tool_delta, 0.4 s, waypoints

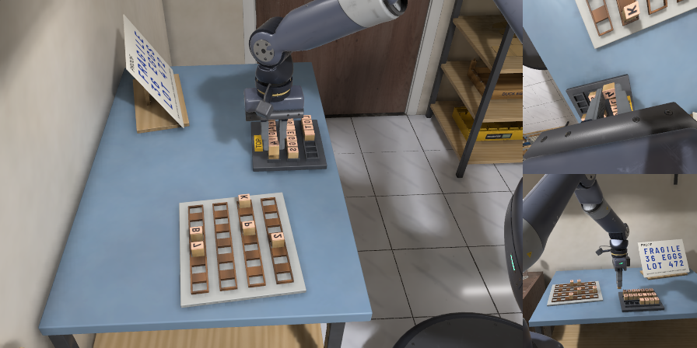R 18 618 786, 0 100 0, -100 0 -8, 21. Camera 698, -1 67 75, 100 1 0

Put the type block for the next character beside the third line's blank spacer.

R452431503500500503490
